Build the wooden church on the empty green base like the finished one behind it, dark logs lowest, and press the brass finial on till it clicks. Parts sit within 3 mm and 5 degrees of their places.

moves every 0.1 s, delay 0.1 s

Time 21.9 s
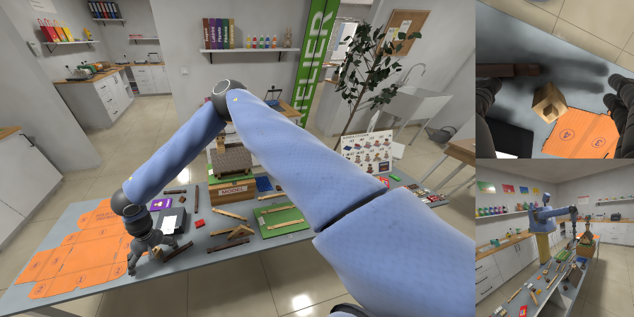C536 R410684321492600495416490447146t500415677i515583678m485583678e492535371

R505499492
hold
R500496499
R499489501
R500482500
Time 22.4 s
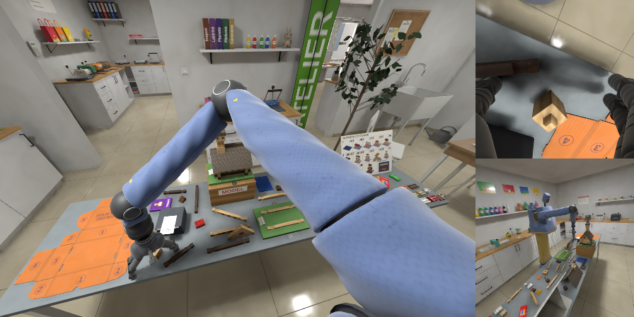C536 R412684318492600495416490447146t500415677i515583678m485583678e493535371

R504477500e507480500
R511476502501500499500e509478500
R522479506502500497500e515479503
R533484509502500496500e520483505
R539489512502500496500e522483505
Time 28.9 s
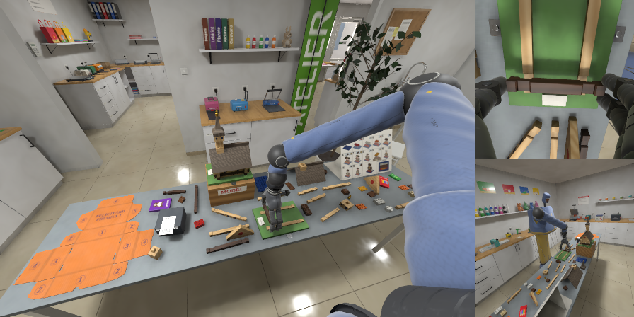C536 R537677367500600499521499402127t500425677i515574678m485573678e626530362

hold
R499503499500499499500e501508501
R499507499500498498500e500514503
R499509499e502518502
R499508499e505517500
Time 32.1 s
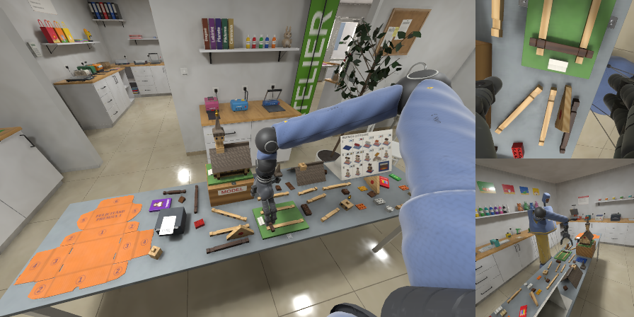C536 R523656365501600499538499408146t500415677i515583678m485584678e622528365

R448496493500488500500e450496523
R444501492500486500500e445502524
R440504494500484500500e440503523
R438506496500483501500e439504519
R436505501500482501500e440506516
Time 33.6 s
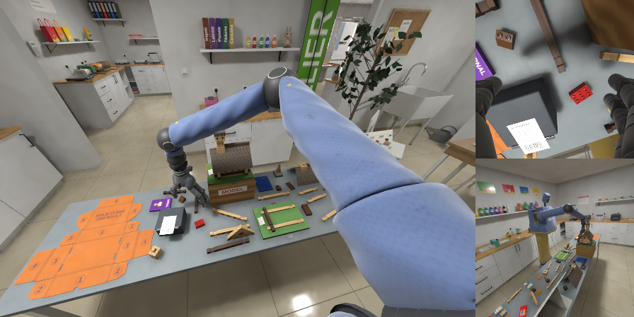C536 R433663383502600499597498477146t500415677i515583678m485584678e531529382

R449502539501485501500
R452501542501486501500
R455501544501487501500
R461505540502489501500
R468510534502492501500
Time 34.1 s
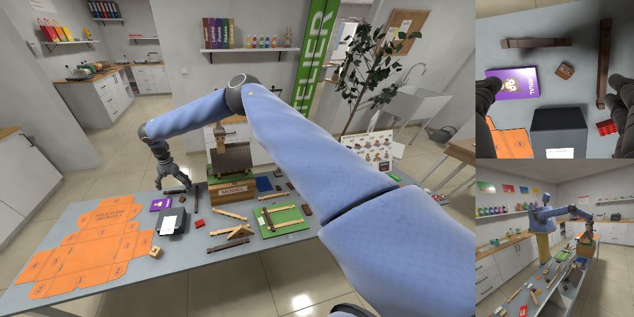C536 R407665405502600498600498503146t500415677i515583678m485584678e503532375

R480515523502495501500
R490516513502497501500
R498511505501498501500
hold
hold
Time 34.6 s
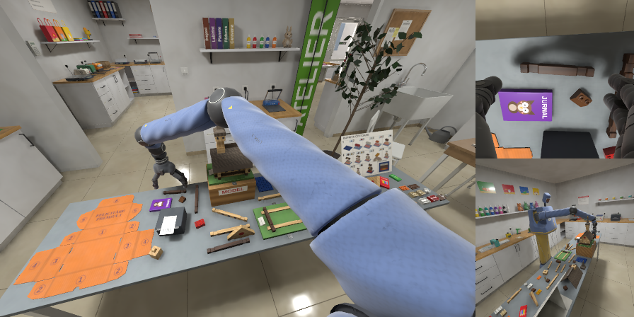C536 R400672413501600499599499511146t500415677i515583678m485584678e490540369

hold
hold
R500499500
R501503502
R502509505e497519500
R502518506e497528501
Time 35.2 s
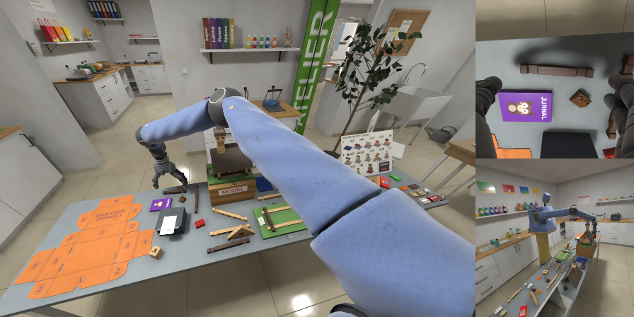C536 R400673414501600499599499511146t500415677i515583678m485584678e490540370

R501527503501501500500
R500527500t500508500i500492500m500492500
R500521499t500512500i500488500m500489500
R499512499m500489500
R500504499t500498500i500501500m500501500
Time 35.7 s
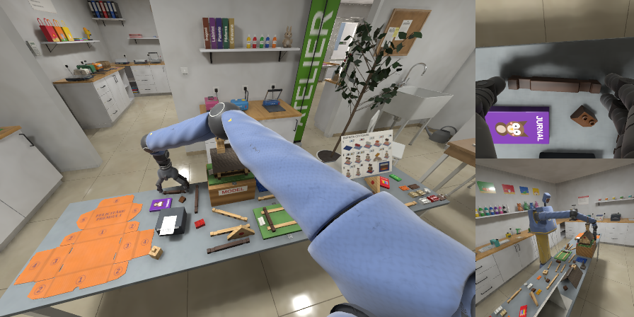C536 R400685416501600500599499510131t500422677i515576678m485576679e489552370

R500501499500500500500t500502502i500499502m500498502
Rt500508503i500495502m500495502
R500499499t500511502i500492502m500492502
Rt500511501i500491501m500491501
Rm500490501
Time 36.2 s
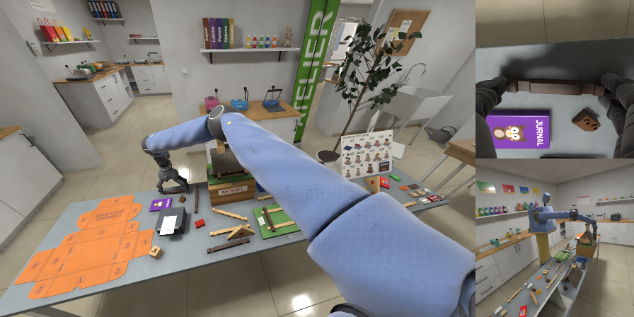C536 R400686416501600500599499510128t500425678i515574679m485575679e488553370

Rt500510501
Rt500511501i500493500m500489501
hold
hold
hold
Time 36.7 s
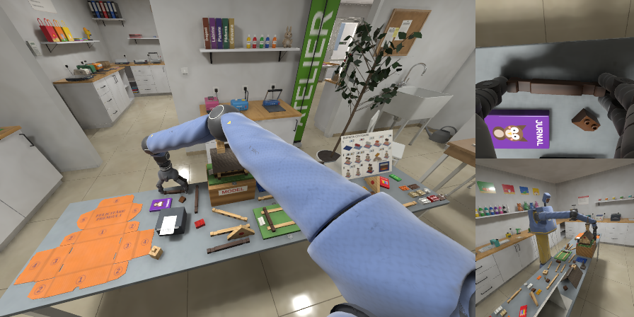C536 R400686416501600500599499510125t500425677i515569679m485576678e488553370

Ri500497501m500487502
hold
R501499499
hold
hold
hold
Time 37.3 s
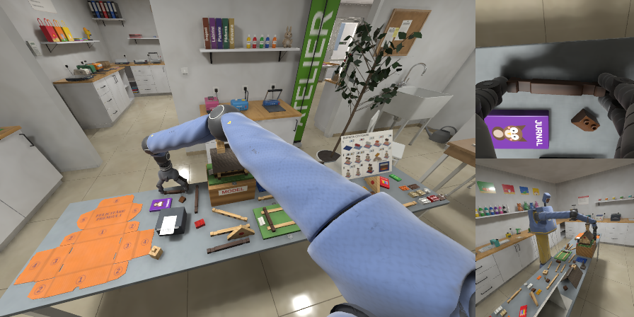C536 R400686416501600500599499510125t500425677i515569679m485576678e489553370

R500487498
R500474498
R501459499500502500500
R502451497500504500500
R505447497500505500500
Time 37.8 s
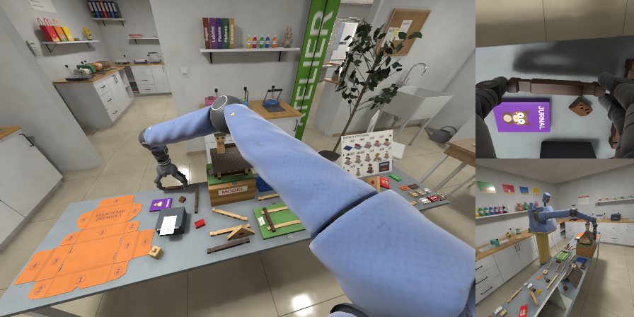C536 R401674415501600500600499508125t500425677i515569679m485576678e491546371

R507450495499506500500
R511454493499507500500
R514457491499507499500
R518460489500507499500
R523464486500507500500
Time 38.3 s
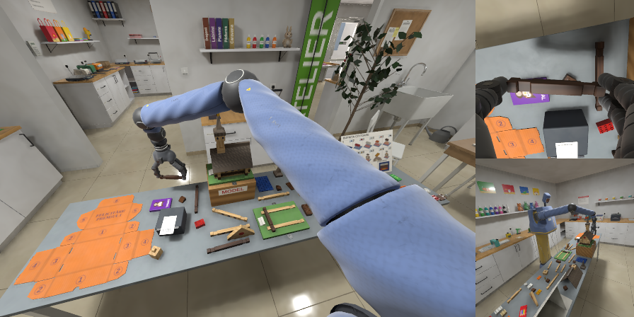C536 R406650413501600500600499497125t500425677i515569679m485576678e501529373

R527470484499507500500
R529476483499507500500e531483506
R533482481499508499500e531475502
R537487478499509499500e536478503
R540492477499509499500e539487505
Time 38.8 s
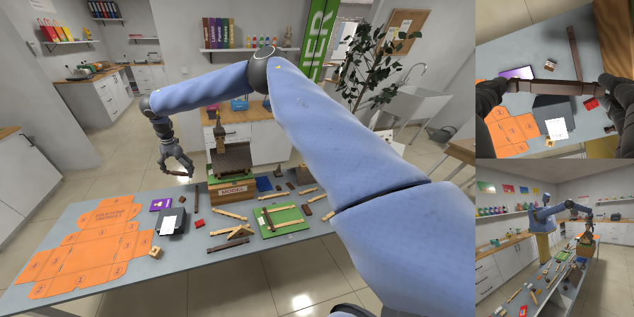C536 R421636404500600501599500483125t500425677i515569679m485576678e519516376

R543498476499510499500
R548503473499512499500
R554506470499513500500
R556507469499514500500
R558508469499515499500
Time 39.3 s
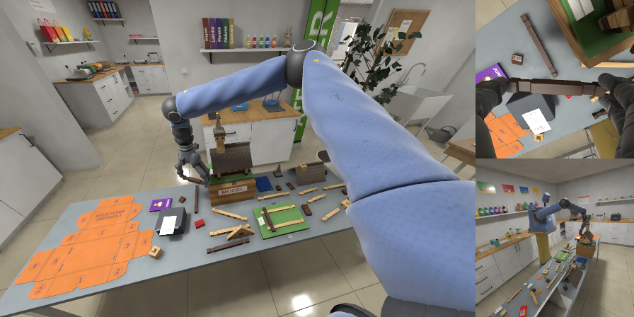C536 R447637390500600501593501462125t500425677i515569679m485576678e545513379

R557509470499515499500e553507500
R557510472499515499500e554507498
R559511474499515499500e556510496
R560512477499515499500e558512494
R561513480499515500500e559513490
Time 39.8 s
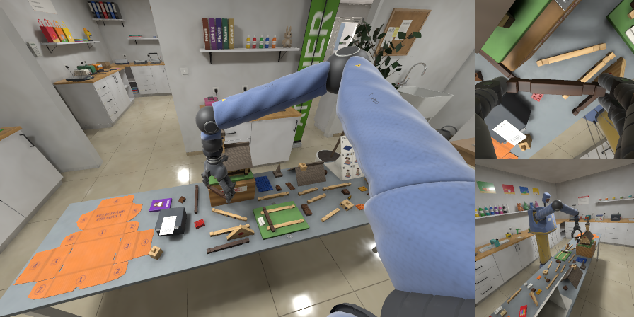C536 R477642376500600500579500438125t500425677i515569679m485576678e574516379

R560513483499515499500
R561515486499515499500
R562516489499515499500
R562517493499514499500e563515477
R561518496500513499500e560514474
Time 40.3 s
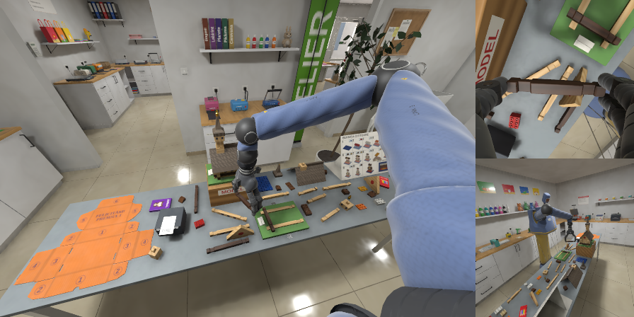C536 R510650369500600499559500419125t500425677i515569679m485576678e606524372

R559519500500513499500e558518472
R558519503500513499500e556520470
R559520507500512499500e554521467
R560521508500511499500i500498500m500486502e552520464
R560522508500510500500e549519461
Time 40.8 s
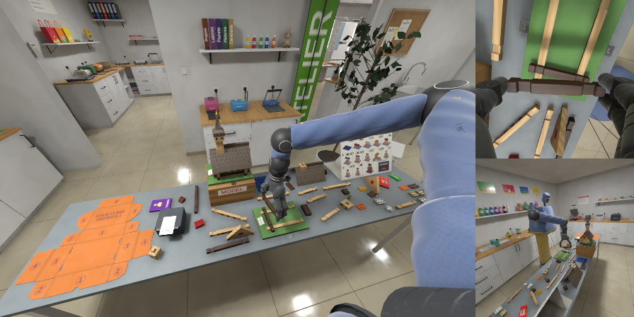C536 R541662371500600499539499408125t500425677i515569679m485576678e636533356

R559521508500510500500e546519460
R556520508501509499500e542523461
R551519507501507499500
R536518504500505499500
R519515502500503499500
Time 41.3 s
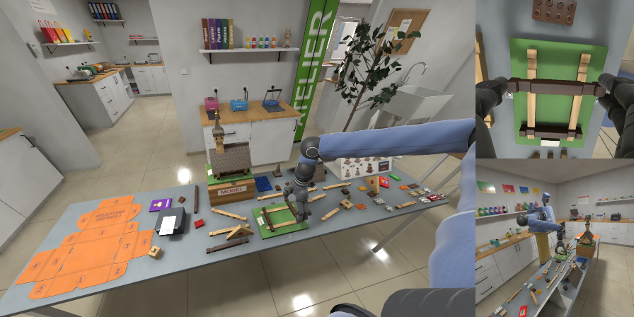C536 R570673375499600499524499403125t500425677i515569679m485576678e658544336

R507509500
R501502500
R499498499501500500500
hold
R499499499
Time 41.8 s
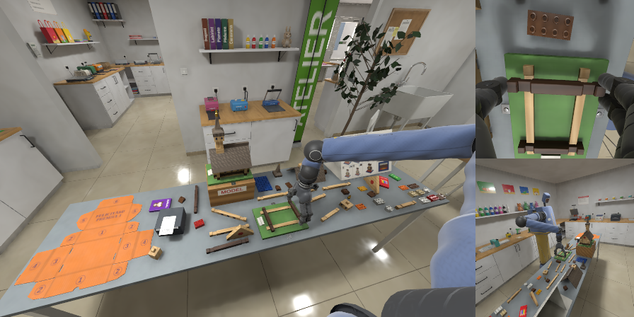C536 R574677376500600499522499403125t500425677i515569679m485576678e661546334

R498502499501500499500
R497506499
R497508499501501499500
R498508499
R499506499
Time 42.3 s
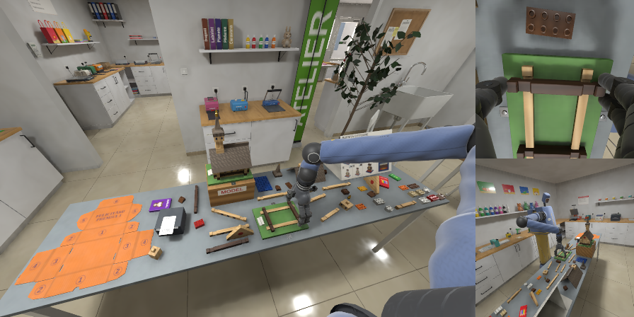C536 R573680376501600500522500402125t500425677i515569679m485576678e660547335

R500505499
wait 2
R499499499
hold
Rt500508501i500499500m500489502
Rt500503501m500496501
Rt500499500i500501500m500501500
Rt500498500i500502500m500502500
Rt500497500i500504500m500503500
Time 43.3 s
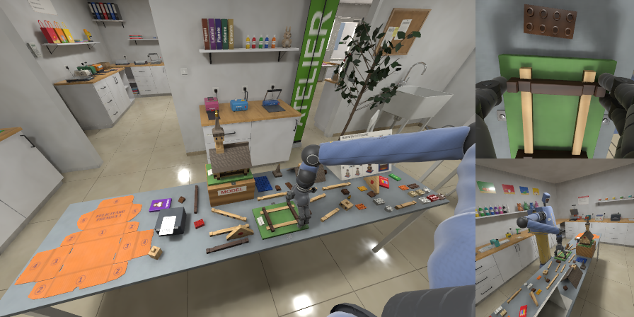C536 R573682376501600500522500402127t500424677i515570679m485577678e659548336

Rt500496500i500505500m500503500
Rt500493499i500513499m500507500
Ri500514498
Rm500501500
Ri500502500
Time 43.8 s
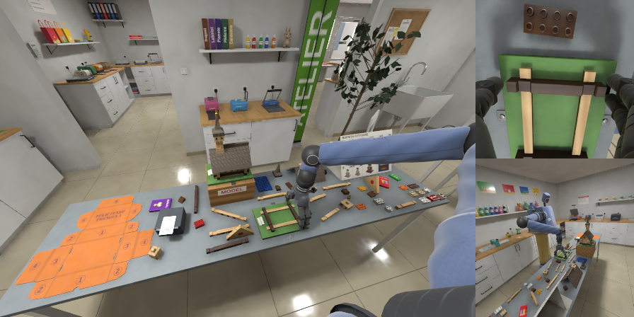C536 R573682376501600500522500402146t500417677i515583678m485586678e659548336

R499497499t500499500
R499488499i500498501
R498478499500499500500t500506500i500495500m500496500e504490495
R493471498500497500500t500512500i500488500m500488500
R485469497500496500500t500511500i500489500m500488500
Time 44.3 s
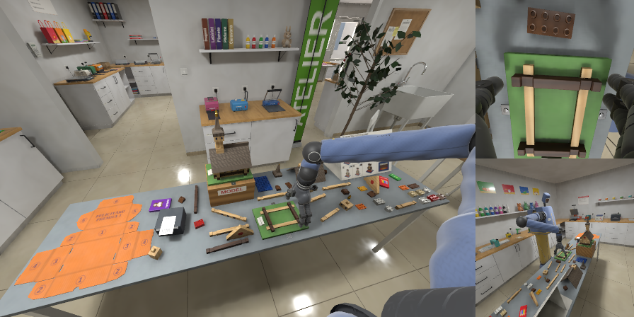C536 R573678376501600500522500402143t500417677i515583678m485582678e660546335

R473471495500494499500t500508500i500489500m500489500
R462475494500492499500t500504500i500489500m500488500
R450480493500489499500t500504500i500489500m500488500e466486534
R442483492499488500500t500505500i500489500m500488500e457485539
R438486491499486500500t500508500i500488500m500488500e451486541
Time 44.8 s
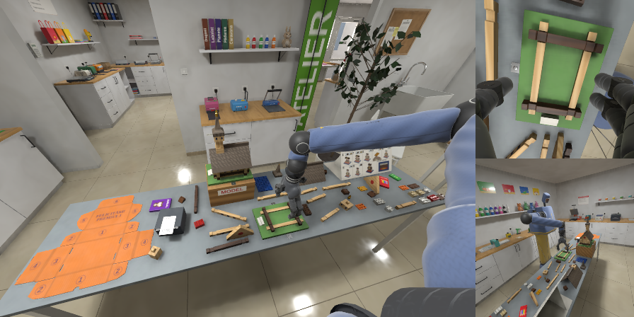C536 R554664373502600501537500407108t500431677i515563678m485561678e651539344

R437487491499484500500t500509500i500488500m500488500e449489539
R436487492500483500500t500509500i500488500m500488500e444489538
R437487492500483500500t500509500i500488500m500488500e444490534
R437487494499482500500t500509500i500488500m500488500e442490531
R436487496499481500500t500509500i500488500m500488500e441492528
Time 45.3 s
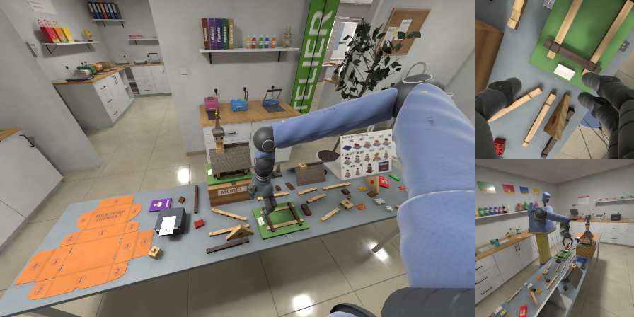C536 R525658370502600501560499420081t500443677i515546678m485545678e621531366

R436487498499481500500t500511500i500488500m500488500e440491524
R436488499500480500500t500512500i500488500m500488500e440490520
R437487501500480500500t500512500i500489500m500495500e441492517
R437487502500480500500t500512500i500494500m500495500e441493514
R437488504499481500500t500512500i500496500m500496500e440491510
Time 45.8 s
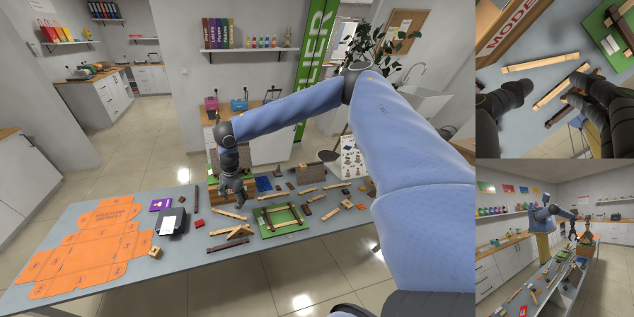C536 R492652369503600500584497446047t500459677i515529678m485528678e587525378

R437488505499481500500t500505500i500499500m500499500
R438487509500481501500t500503499i500496499m500496499
R441488511500482501500t500504500i500499500m500499500e448491501
R446490515500484500500t500504499i500498499m500498499e446477495
R451490520500485500500t500507498i500495499m500495499e449476492
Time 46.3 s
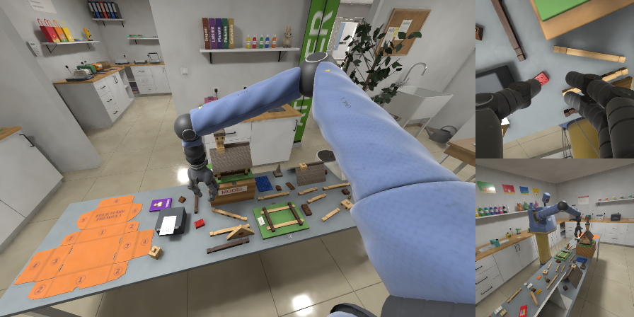C536 R457646374504600500598496481031t500471676i515524678m485524678e556520382

R460492525500487500500t500501500i500499500m500499500e462488494
R468494530500489501500t500504499i500498499m500497499e472498497
R476497537501490501500t500500501i500503501m500503501e478501498
R483500541501490501500t500500501e480502498
R488505540500491500500i500503501e483507499
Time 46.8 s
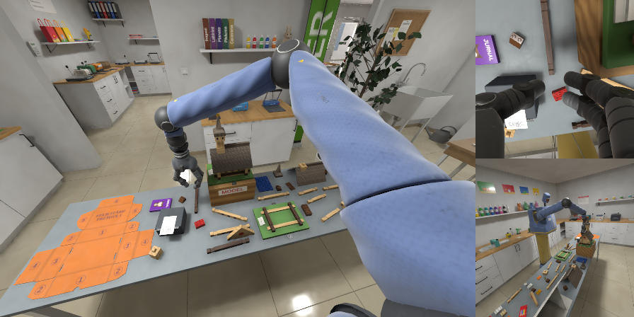C536 R439644391504600500600496504025t500475676i515522678m485522677e535513378

R490509537500492500500e485513501
R492518528501493500500e488525505
R495524521501495500500e490526505
R497525512501496500500
R498521504501497500500
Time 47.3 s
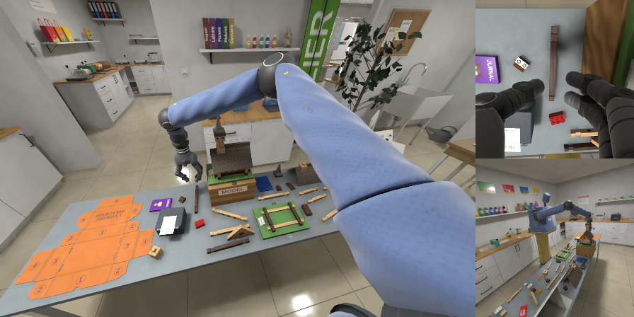C536 R435651406505600500599496516028t500474677i515524678m485524678e527520379

R499512500501498501500
hold
R501499499501500500500
hold
R499500499
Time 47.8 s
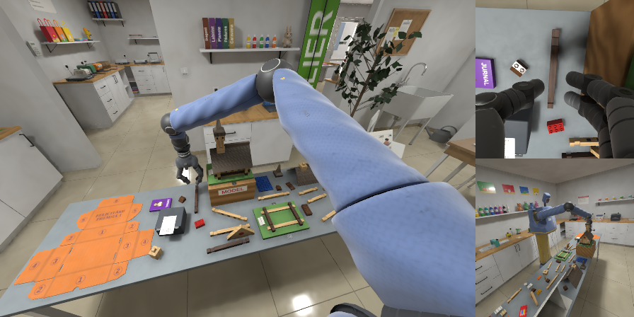C536 R435657408504600501598496519028t500474677i515524678m485524678e526523380

R499506502
R500513505500501500500
R500523504
R500530501500501500500
R500535499
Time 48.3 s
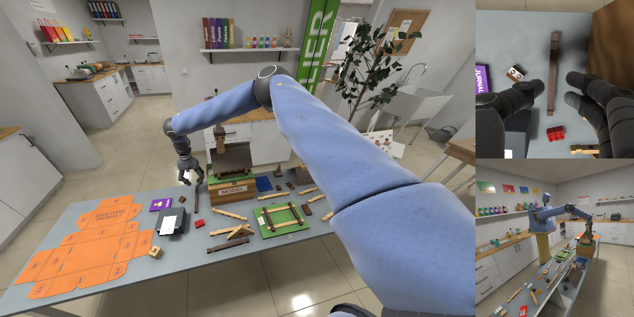C536 R435663410504600500598496518028t500474677i515524678m485524678e525527380

R500535499
R500534499
R499530499t500504500i500496500m500496500
R499524498t500505500i500495500m500495500
R499516498t500505500i500495500m500495500
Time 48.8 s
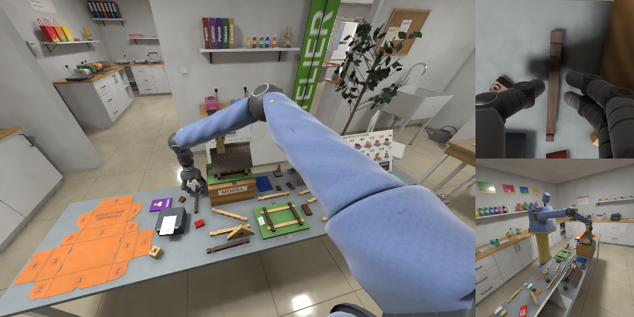C536 R435683410504600500598496517024t500476677i515523678m485523678e522540381

R500507499t500505500i500495500m500495500
Rt500505500i500495500m500495500
Rt500505500i500495500m500495500
Rt500501500i500499500m500499500
R499499499t500511495i500492496m500492496
Rt500521490i500484493m500484493
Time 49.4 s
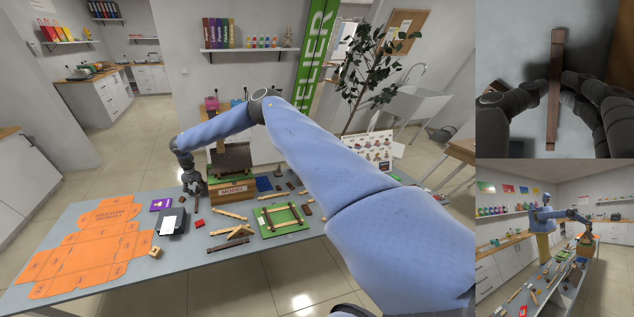C536 R435686410504600500598496517013t500482677i515517679m485517679e521543382

Rt500528485i500478490m500478490
hold
R499497499
R499488499t500526487
R500478498
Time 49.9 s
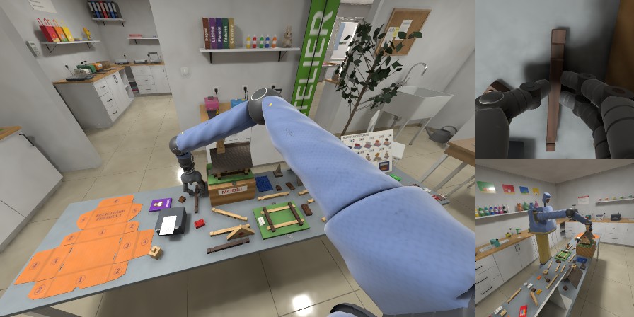C536 R435685410504600500598496517010t500484676i515516678m485516678e521543381

R501472494500502500500
R503473486500504500500
R506480471500507500500
R510488458500511500500e515493502
R512495450500514500500
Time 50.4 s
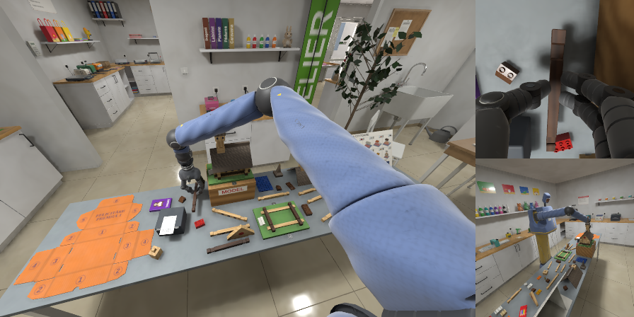C536 R437674401504600501599496510010t500484676i515516678m485516678e527536382

R514496448499516500500
R518492449499517500500
R521486452499519500500
R525480457499520499500
R528475462499520499500
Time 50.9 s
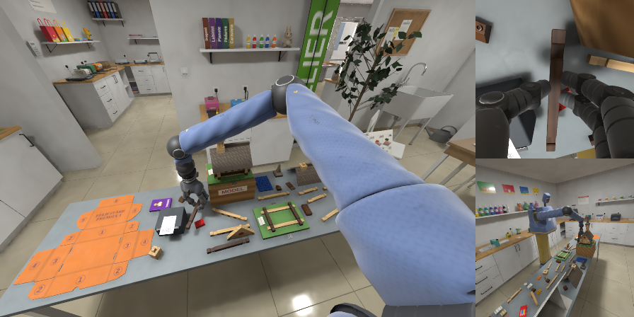C536 R446669376503600500598497479010t500484676i515516678m485516678e539535384

R531469467499521499500e533487500
R534466471499522500500e537480498
R535464478499521499500e532462493
R535466484499519499500e532462491
R532468494499516499500e536474492
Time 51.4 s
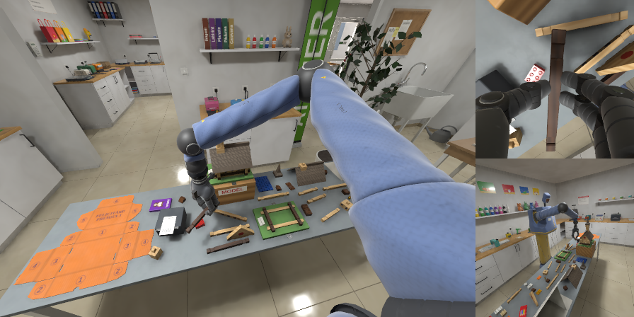C536 R462655362502600499585498447010t500484676i515516678m485516678e555524383

R530473503498514499500e538484493
R529479513499512499500e537490493
R527486517499510499500e535496494
R521500515499509499500e526506498
R514513510500507499500e515512501
